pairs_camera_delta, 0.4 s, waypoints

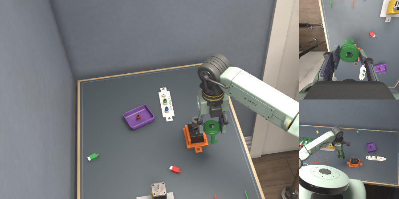R 194 85 1279, 8 67 74, -99 14 -2, 53. Base. Camera 1190, -8 -67 -74

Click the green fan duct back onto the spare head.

position x=-42 y=-64 z=+64 rotation rx=+0.1 ry=+0.0 rz=+0.1 grip=-9 | base forward=+0 left=+0 turn_left=+0.0
